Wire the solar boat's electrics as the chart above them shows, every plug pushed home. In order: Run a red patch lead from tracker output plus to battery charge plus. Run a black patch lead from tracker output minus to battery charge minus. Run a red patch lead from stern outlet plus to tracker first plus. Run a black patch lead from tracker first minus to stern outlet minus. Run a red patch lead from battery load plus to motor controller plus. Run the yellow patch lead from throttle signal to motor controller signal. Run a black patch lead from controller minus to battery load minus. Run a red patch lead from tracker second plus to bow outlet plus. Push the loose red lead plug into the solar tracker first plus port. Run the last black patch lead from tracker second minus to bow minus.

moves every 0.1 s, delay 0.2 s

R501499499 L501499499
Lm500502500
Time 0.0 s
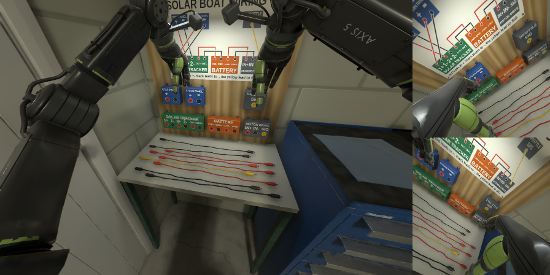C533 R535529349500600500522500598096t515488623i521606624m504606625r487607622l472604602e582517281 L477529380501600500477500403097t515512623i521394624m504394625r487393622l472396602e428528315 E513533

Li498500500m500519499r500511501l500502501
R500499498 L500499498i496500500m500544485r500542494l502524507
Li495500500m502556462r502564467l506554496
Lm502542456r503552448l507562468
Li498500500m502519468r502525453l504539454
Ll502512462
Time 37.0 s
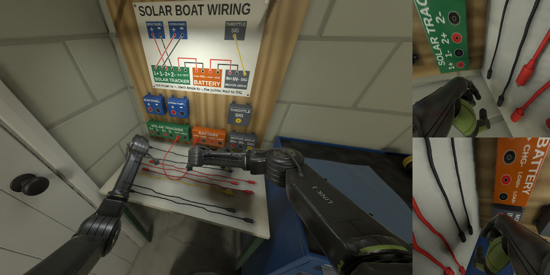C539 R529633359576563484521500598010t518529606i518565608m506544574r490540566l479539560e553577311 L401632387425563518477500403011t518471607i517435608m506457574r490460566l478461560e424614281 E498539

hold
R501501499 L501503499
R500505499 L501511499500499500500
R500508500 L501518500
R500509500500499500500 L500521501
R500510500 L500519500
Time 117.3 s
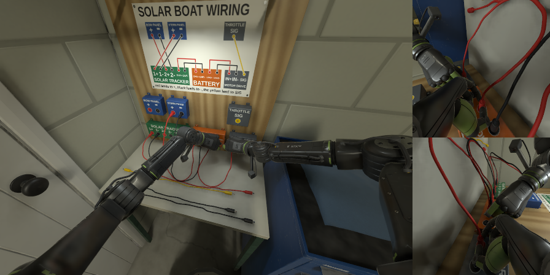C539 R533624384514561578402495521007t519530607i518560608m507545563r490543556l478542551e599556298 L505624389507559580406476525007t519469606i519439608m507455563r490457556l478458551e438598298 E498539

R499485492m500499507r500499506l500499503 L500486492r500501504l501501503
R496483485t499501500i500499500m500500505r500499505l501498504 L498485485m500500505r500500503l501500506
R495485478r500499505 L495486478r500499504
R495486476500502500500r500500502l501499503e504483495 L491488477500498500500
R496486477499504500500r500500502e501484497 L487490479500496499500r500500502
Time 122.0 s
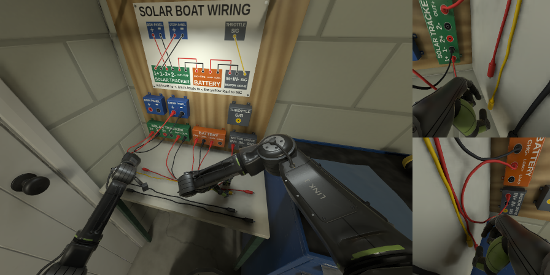C539 R524640331575563480526500597010t518529607i517565608m507543574r490540566l479539560e547567313 L398640362426563524469501405011t517471606i518435607m507457574r490460566l479461559e410623256 E498539

R501510499 L502509499
R501507499 L501506499
hold
hold
L501502500i500501501
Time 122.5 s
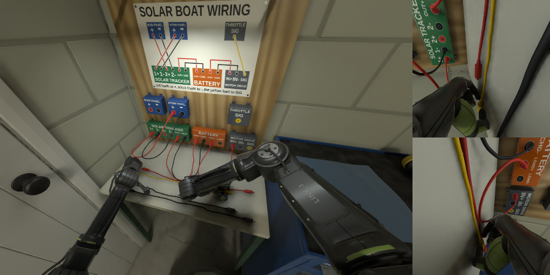C539 R524645332575563479527499596010t518529607i518565607m507543574r490540566l479539560e545572312 L398645362426563525469501405011t517471606i517435607m507457574r490460566l479461559e411625255 E498539

Lt501500501
hold
Lt502500501
Ri500501501
hold
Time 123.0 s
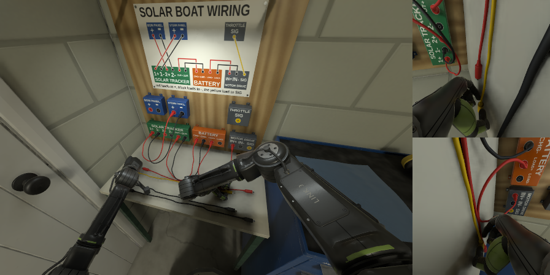C539 R524645332575563480527499596010t518529607i518565607m507543574r490540566l479539560e545572313 L398645363426563525469501405011t517471606i518435608m507457574r490460566l479461559e411625255 E498539

R500503499 Li500499500
R500504499
hold
R500504499i500501502 Lt503500501
hold
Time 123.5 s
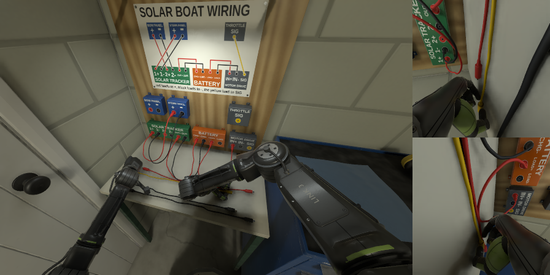C539 R524645332575563480527499596010t517529606i518565607m507543574r490540566l479539560e545573313 L398645363426563525469501405011t517471606i517435608m507457574r490460566l479461559e411625256 E498539

hold
Rt500499500
hold
hold
L500502500
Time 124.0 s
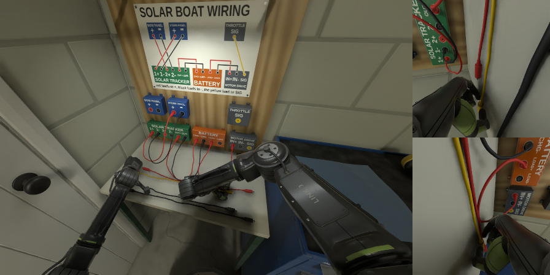C539 R524645332575563480527499596010t517529606i518565608m507543574r490540566l479539560e545573313 L398645363426563525469501405011t517471606i518435608m507457574r490460566l479461559e411625256 E498539

Rt500505500i500496501 L499502500t502495500i501505500
Ri500495500 Lt501495500
hold
Ri501495500 Li500505500
Rt500502500i501495500
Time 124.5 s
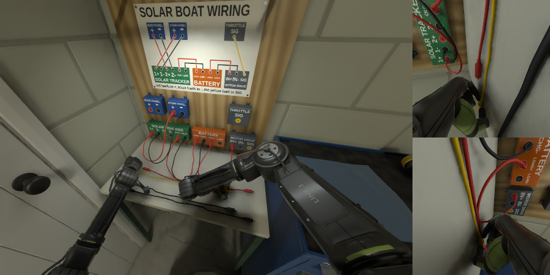C539 R524645332575563480527498596006t517532606i518563608m507543574r490540566l479539560e545573312 L398645363426563525469501405006t517467606i518438608m507457574r490460566l479461559e411624255 E498539

Rt500501500i500499500 Li500505500
Rt501500499i501497499r500500499 Lt501500499i501502499
Rt501504497i501493497m500500497r500500497l500501498 Lt501496497i501505497m500500497r500499498l500499498
Rt501507496i502489496l501500497 Lt501493496i501508495r500500497l501500497
Rm500500497r500500497l501501497 Lm500500497l501499497
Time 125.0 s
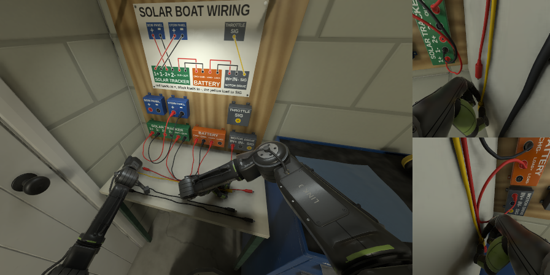C539 R524645332575563480527498596004t518534606i518562608m507543574r490541566l479539559e545572312 L398645363426563525469501405004t517467606i518440608m507457574r490460566l479461559e411624255 E498539

Ri502490496m500500497r500500497l501501497 Lt501492497i502509496m500500497r500500497l501499497
Rm500500497r500500497 Lm500500497r500500497
Rt501506497m500500497r500500497l500500498 Lm500500497l500500498
Rm500500497r500500497l500500498 Lm500500497r500500497l500500498
Rm500500497l500500498
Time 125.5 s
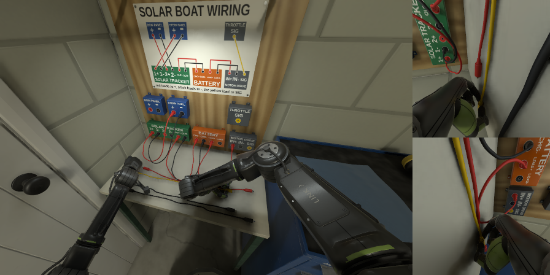C539 R524645332575563480527498596001t518536605i518561608m507543569r490541561l479540555e545572312 L398645363426563525469501405003t518466605i519441607m507456568r490460561l479460555e411624255 E498539

Rm500500497r500501497l500501498 Li501510496m500500497r500499497l500499498
Rm500500497l500501498
hold
Rm500501498r499501499l500501499 Lt501492496m500499498r499499499l500499499
hold
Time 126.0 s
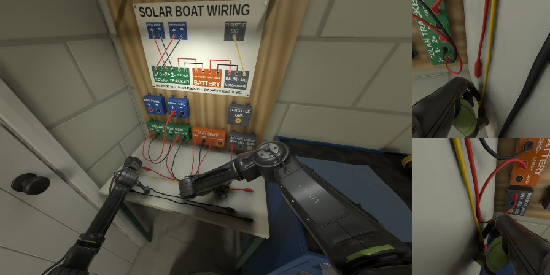C539 R524645332575563480527498596001t518536605i518561607m507544564r490541557l478541552e545572312 L398645363426563525469502405003t517466606i518441608m507456564r490459557l479459552e411624255 E498539

Rm500501499r499501499
R499502496i502490496r500501499 L500500498r500499499l500500499
R498498496 L501496497
R497488497 L502487497
R496476499499500500500 L504474498t501493497i502508496r500499499
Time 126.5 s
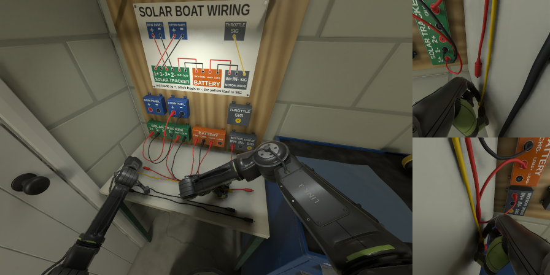C539 R524645332575563480527499596001t518536605i518561608m507545563r490542556l478542551e545572312 L398645362426563524469501405003t517466606i518441608m507455563r490458556l478458551e411624255 E498539

R497464501t500507497i501491496e502474504 L507463498500501500500t500496498i501505497
R500457501499498500500e502464504 L510457498500502500500t501497499i501504498r500499500
R502460502498494499500e503460503 L518459498501505499500t500497499r500500501l501500501
R505470504497490498500e502462501 L529467499502509498500m500500501e499499506
R508479505495486497500e505469499 L539476498502513497500t500496498e501501507
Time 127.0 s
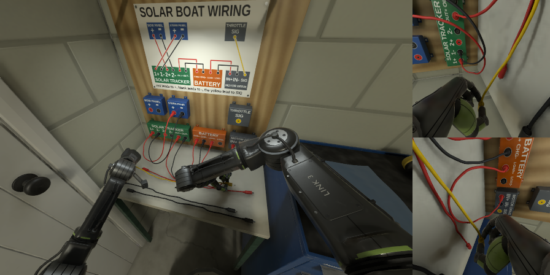C539 R523630332576563481524500597002t518535605i518559608m507545563r490543556l478542551e546563313 L402629361427563527467501406003t518466606i519442608m507455563r490457556l478458551e409623258 E498539

R509482507495484497500e511475499 L546478498502515497500
R510485507495483497500e512479498 L549483498502516496500i501505497
R511486508494483496500e516482498 L550483499503517496500t500497499i500504498
R510486507494483496500e520486498 L550483499503517496500
R510486507495483497500e522486497 L549483499502516496500i501504497
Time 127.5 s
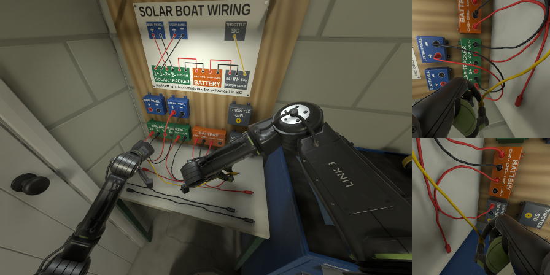C539 R527618337582557498496509600001t518535605i518559608m507545563r490543556l478542551e551545313 L426617361441566547443507418003t517466606i519442608m507455564r490457557l479458552e410621261 E498539

R510487507495483498500e521482495 L549484499502516496500
R510487507495483497500e521481494 L548484499503517496500t501496498
R511491507494482497500 L549483499503517496500t501497499
R512497508494482497500 L549484499503517496500
R512503508495483497500 L548484499502517496500i500504498
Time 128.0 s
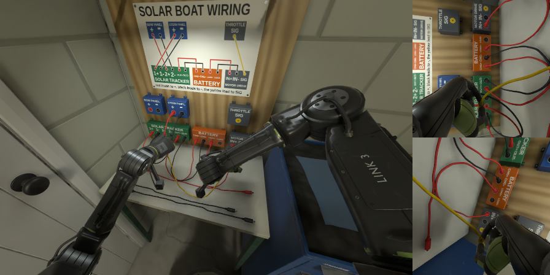C539 R532611342583552520465520591001t518535605i518559608m507545563r490543556l478542551e561536311 L453608362464566566421516440003t517466606i519442608m507455564r490457557l479458552e414621267 E498539

R512507508495483497500e528505495 L548484499502517496500t500496498i500505498
R512509509494483497500e536516495 L548484499503517496500t500495497m500500499
R513510509494483497500e539520493 L548484499503516496500t500495498r500500499l500500499
R513510509495482497500e539521490 L549484499503516496500i501506497
R513510509495482497500e537518487 L548484500503517496500t500497499i501504498
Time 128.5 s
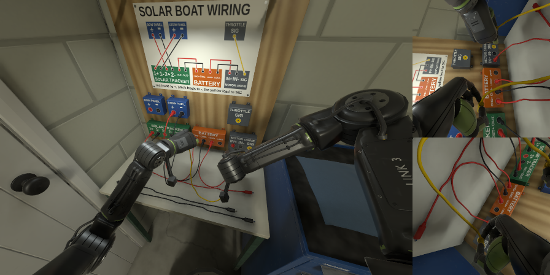C539 R538614348576550541439533572002t518535606i518559608m507545563r490543556l478542551e577536308 L481600362491564576408524469003t518466606i518442608m507455563r490457557l479458552e420618275 E498539

R513510509495482497500e532514486 L547484500503517496500
R512509509495483497500e530512485 L547484499502517496500t501496498i501505497e508480523
R512509509495483497500e528512484 L548484500503517496500t501495498i501506497e501472527
R512510509494482497500e526511484 L546485501503517496500t501494497i501507496e502471527
R512508511495483498500e521508485 L543485502502516496500t500493497e506469525
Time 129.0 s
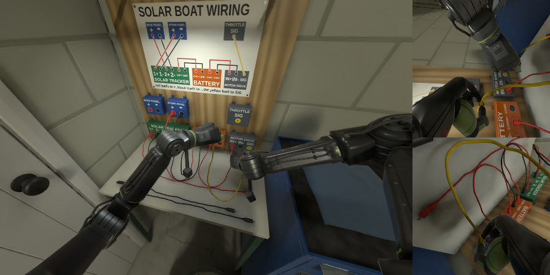C539 R544620354562551559422543545002t518535606i518559608m507545563r490543556l478542551e595545301 L509591362520560577405531500003t518466606i518442608m507455563r490457556l478458551e428611286 E498539

R512507513496486498500e515506489 L539487506502514497500t501492496i502508495e512473521
R510505519497490498500e507504495 L529490513502510497500t501491496e517479517
R509502524498494499500 L519494520501505498500i502509495
R506500523499497500500 L510497522500502499500
R504499518 L505498517t500494498i500507497
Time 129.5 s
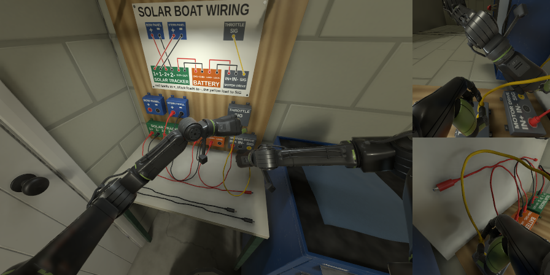C539 R550625363548554569416550520002t518535606i518559608m507545563r490543556l478542551e604549294 L530585367541556572410535524003t518466606i519442608m507455563r490457556l478458551e433596299 E498539

R502498510 L501498509t500495498i500506497m500499500
R500498503 L500498502t500496499i500504498
Lt500496498m500500501l500500501
Lr500500501
hold
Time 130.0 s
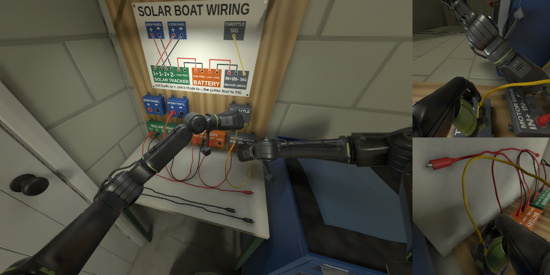C539 R552625370547554570415550519002t518535606i518559608m507545563r490543556l478542551e603548295 L533585374542556572410536525004t517467607i518442608m507455563r490457556l478458551e438592302 E498539

hold
L498499499
R498498498 L497500499
hold
R498498499
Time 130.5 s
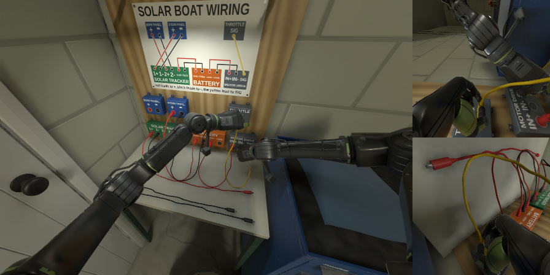C539 R552625370547554570415550519002t518535606i518559608m507545563r490543556l478542551e603548295 L533585374542556572410536525004t517467606i518442608m507455564r490457557l478458552e438592302 E498539

L499498498
hold
R499498500 L499499499
R501497503t501508496i502490494 L499500502
R502496506 L500501505
R501498506 L501500504
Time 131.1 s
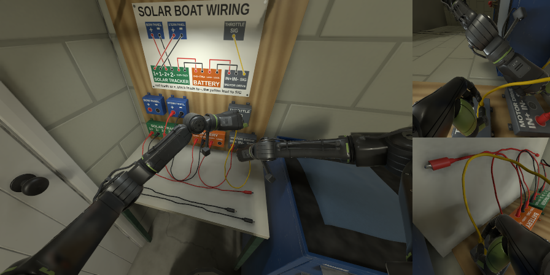C539 R552625371547554570415550519002t518535606i518559609m507545563r490543556l478542551e603548295 L532585374542556572410536525004t517467606i518442608m507455564r490457557l478458552e438592301 E498539

R500499505 L501499502
R499500503 L501498501
R499499502 L500498501
R499499502 L500498501
R499499502 L500498501
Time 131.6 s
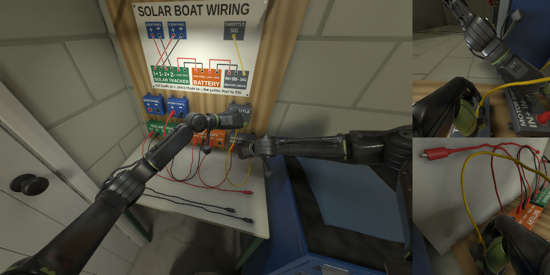C539 R553624374547554570415550519002t518535606i518559608m507545563r490543556l478542551e602548296 L533586376542556572410536525004t517467606i518442608m507455564r490457557l478458552e440591302 E498539

R499498502 L499498501
L498498501
Lt500495498i501505497
Lt500494498i501506497r500500499
Lt500493497i501507496m500500499
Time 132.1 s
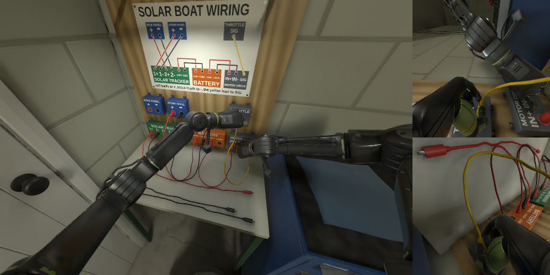C539 R553624375547554570415550519002t519534606i518559608m507545563r490543556l478542551e601548297 L533585377542556572410536525004t518466606i518442608m507455564r490457557l478458552e441591303 E498539

R500498501 Lt501492497i502508496
Lt501491496i502509495
Lt501490496l500500499
hold
Li501510495
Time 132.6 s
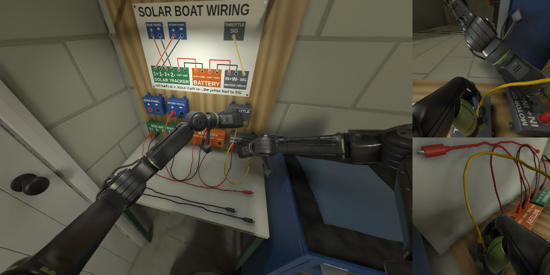C539 R553624375547554570415550519002t519534606i518559608m507545563r490543556l478542551e601548297 L533585378542556572410536525003t518466606i519442608m507455563r490457556l478458551e441591303 E498539

hold
Rt500514493i503486492m500500501 L499499501t501485492i503514491m500500501l501500501
R500498503t501521487i505480486r500500501 L499499503t502478486i505520485r500500501
R501498505t501522486i505479485 L499498505t502477485i505521484r499500500
R502497507t501523486i505478485r500501500 L499498508
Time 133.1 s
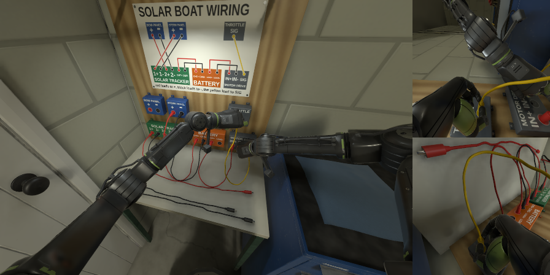C539 R553624375547554570415550519002t519534606i518559608m507545563r490543556l478542551e601548297 L534585378542556572410536525003t518466606i518442608m507455563r490457556l478458551e441591303 E498539

R502498508m500500499e499502501 L499500510i505521485m500500499r500499499l500500499
R502498509e501505500 L498501512501500500500
R504499511e501506500 L499501514
R505499512e499502501 L500501515
R505499512 L500502511
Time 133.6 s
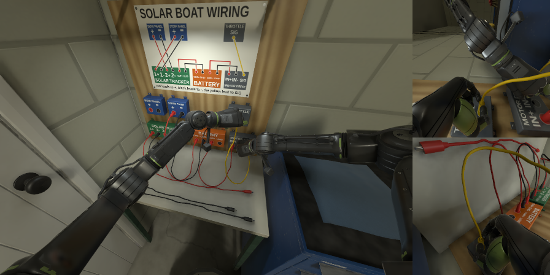C539 R553624378547554570415549518002t519535606i518559608m507545563r490543556l478542551e601549299 L534585381542555572410536526003t521466607i519442607m507455563r490457556l478458551e442590305 E498539

R504499510 L499500510
R504499510 L499501510
hold
hold
R505500509
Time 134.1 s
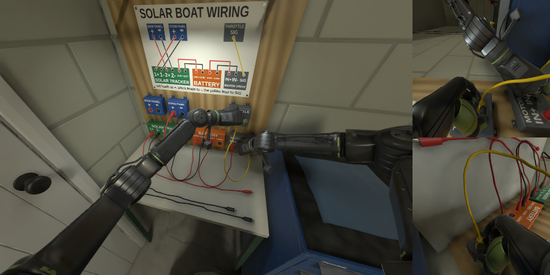C539 R554624380546555570415549518002t519535606i518558608m507545563r490543556l478542551e600550300 L535585383543555572410536526003t520466607i519442607m507455563r490457556l478458551e445588305 E498539

hold
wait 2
R502501501t501517491i503484491 L498499499t500483490i503516491
R500502495t500505498i501495498 L497498493t500495498i501505498
R499503494500500499500t500498500i500501500 L497498493t500502500i500499500
Rt500496501i499503499 L498497494t500504500i499497499
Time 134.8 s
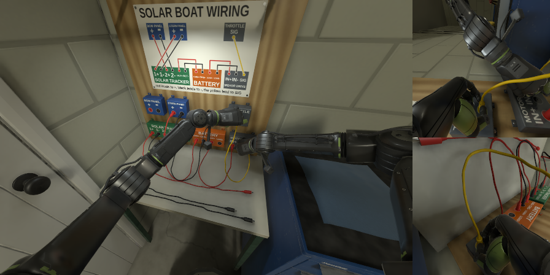C539 R553624379547554570415549518001t518535606i519558608m507545563r490543556l478542551e601550298 L534585382542555572410536525003t520466607i519442608m507455563r490457556l478458551e444589304 E498539

Rt501494502i499507500m500500501 L498495495t500506500i499495499
R499499497t501494502i499507500m500499505r500499502l500500503 L498493496t501504500
R498497499t500496499i500504500m500499506r500497504l500499504 L496490496t500502500i500497500m500501504r500501502l500501501
R496495500t499500499i500501500m500500506r500498507 L494485494t499500500m500501506r500502506l501502505
R493491499m499500506r500500504l501498505 L492478487t498500500i500499501m499500507r500502504l501501504
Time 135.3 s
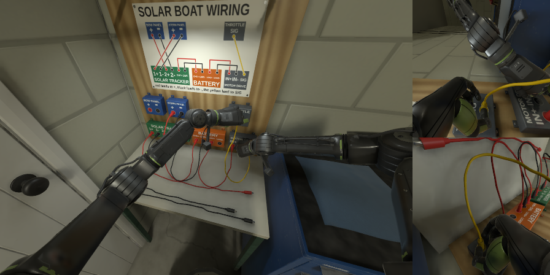C539 R553624377547554570415550518011t518528608i518565608m507544565r490543557l478542552e601550297 L533583379542555572410536525011t520472607i518437607m507455563r490457556l478458551e442589303 E498539

R491487495m499500505r500500504 L491473480t498500500m499500506r500503504l500500505
R490488486m500500504 L490474478500499500500m500500505r500502504l500501504
R491491478m500500502r500500502l500500502 L488480480499497500500i500499500m500500504l500501504
R492493475501502500500r500500502 L480491481499494501500l501501503
R493495476501504501500l500500501 L471503481498490502500t499500500r500500502
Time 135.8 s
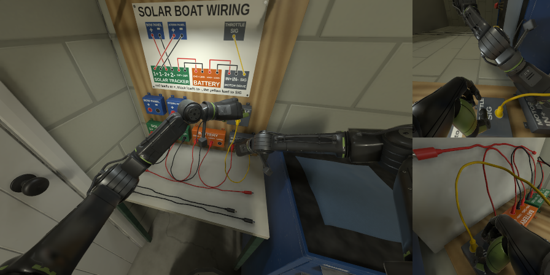C539 R549620373547554570415550518011t517529607i518565608m506544573r490541564l479539558e601548297 L529572371541555572410536524011t518471607i518436608m506456572r490461563l478461557e436587304 E498539

R492499474502509502500r500499501 L463513483498486503500
R492501473504514502500 L459519485498484503500r500499501
R493503474505516503500e494510506 L458522486497483503500r500499501
R494504475506517503500e489510509 L459523486497483503500
R495505476506518503500 L460524486497483504500
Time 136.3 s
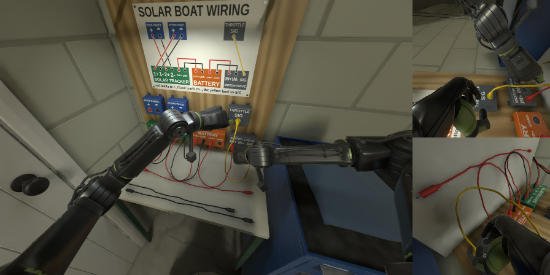C539 R546619359556552564418546534010t517529607i518565608m506544574r490540566l478539559e603551296 L511577362521560578405532501011t517471607i518435608m506456574r490460565l479461560e423593298 E498539

R495506475505518503500 L459524486497483504500
R495504476506518503500 L459523487497483504500
R495504476506517503500 L460524487497483504500
R495505476505517503500 L459524487497483504500
R495505476505518503500 L459523487497483504500
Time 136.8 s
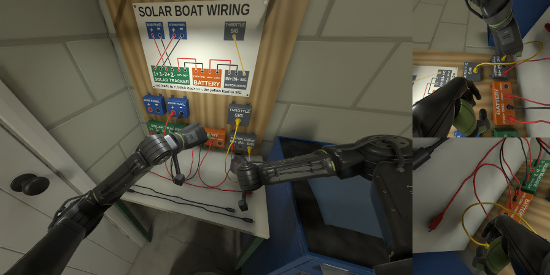C539 R544622346571551548432535564010t517529607i518565608m506544574r490540566l478539559e597558301 L487591355492564576408525469011t517471607i518435608m506456574r490460566l479461560e412603287 E498539

R495505476506518503500 L459523487497483504500
R495505476506517503500e477516509 L460524487497483504500
R496504476505517502500 L460524487497483504500
R496505476505518503500e473502511 L460524487497483504500
R496505477505518503500e460477517 L460524488497483504500
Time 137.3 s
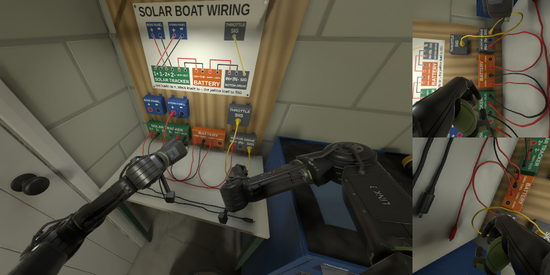C539 R542626332580552528455523586010t517529607i518565608m506544574r490540566l478539559e587567306 L464604348465567566422517440011t517471607i518435608m506456574r490460566l479461560e403609274 E498539

R496504477506518503500e455465518 L459523488498483504500
R497503477506518503500e457472512 L459523487498483504500
R498503477505518503500e462481507 L459524487497482504500
R498504477505518503500e467489505 L460523488497483504500
R498505476505518504500e472493502 L461524488497483504500
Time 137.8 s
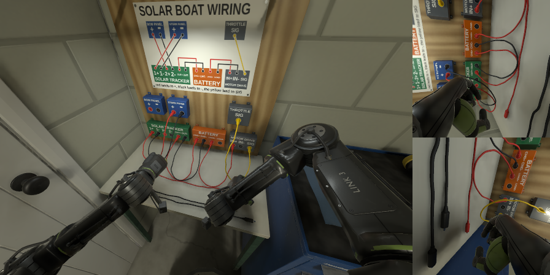C539 R541629319583556507485511598010t517529607i518565608m506544574r490540566l478539559e567559313 L440617341442566547444509418011t517471607i518435608m506456574r490460566l479461560e396612261 E498539

R498504476505518504500e477496501 L460523488497483504500
R498504477505517503500e480501500 L461522488498484504500
R498503482504514503500e488502500 L470517490498487503500
R499502488503510502500e493502500 L480511494499491502500
R501501494e496501500 L491505497
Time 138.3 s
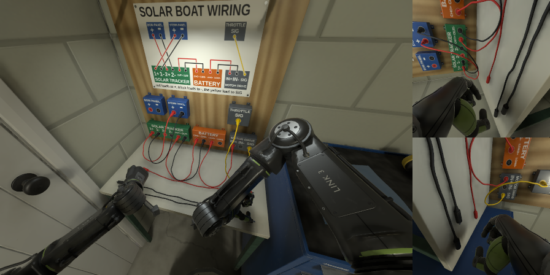C539 R539632306578561486516501599010t517529607i518565608m506544574r490540566l478539559e553556314 L418631334426564523472502404011t517471607i518435608m506456574r490460566l479461560e391612251 E498539

hold
R501499499
L501499499
hold
L500499499499499500500
R501500499
R502500499 L501498499500500500500
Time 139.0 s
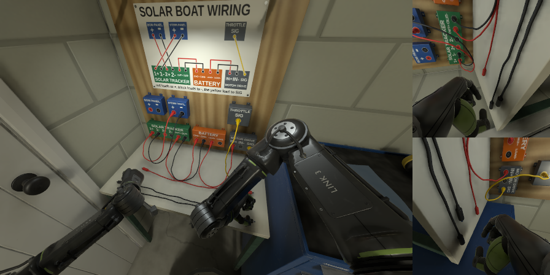C539 R539632303576563482523500597010t517529607i518565608m506544574r490540566l478539559e551556314 L414633333425563519477501403011t517471607i518435608m506456574r490460566l479461560e390612249 E498539

hold
hold
hold
R501503499 L501507499500501500500
R502507499 L500515499500502500500
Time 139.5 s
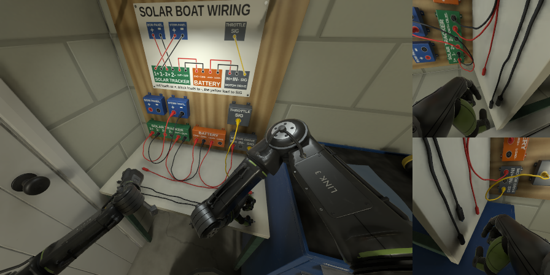C539 R539633303576563482522500597010t517529607i518565608m506544574r490540566l478539559e551556314 L413633333425563518478500403011t517471607i518435608m506456574r490460566l479461560e391612249 E498539

R502509499 L499520499500502500500
R501510499 L499520499501502500500
R501511498 L500517498
R502510498 L501511498
R502510499 L501506498
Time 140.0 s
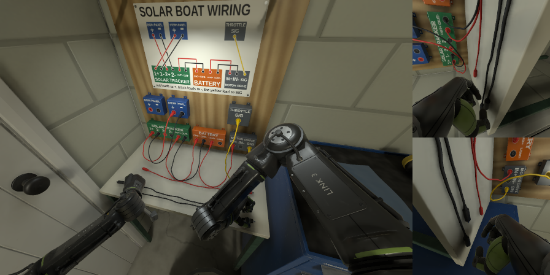C539 R539637303576562482523500597010t517529607i518565608m506544574r490540566l478539559e550559314 L413642333425563520475501403011t517471607i518435608m506456574r490460566l479461560e390613246 E498539

R502511499 L500501497
R501511498 L500499496
R500511499 L500500496
R501510499 L500502497
R501507499 L501504499
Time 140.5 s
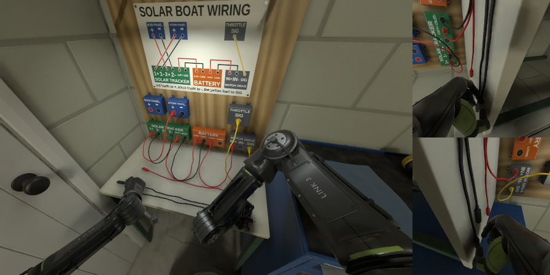C539 R539644303576563482523500597010t517529607i518565608m506544574r490540566l478539559e549564314 L413645332425563520475501403011t517471607i518435608m506456574r490460566l479461560e390613244 E498539

R501503500 L501504499
Lt501500500
R501501500t501500500 Lt502500500i500501500
hold
hold
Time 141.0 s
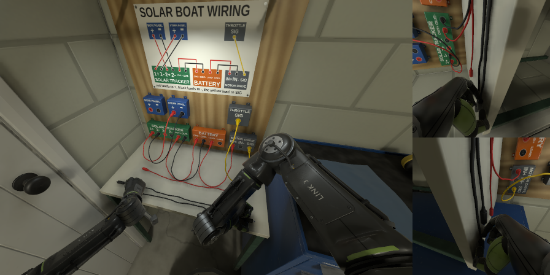C539 R539646303576562483522500597010t517529606i518565608m506544574r490540566l478539559e549566314 L413646332425563521475502403011t516471606i518435608m506456574r490460566l479461560e390614244 E498539

hold
Rt502500500 Lt503500500
Rt501505500i500495500 L500502499t502495500i500505500
hold
L501502499499500501500
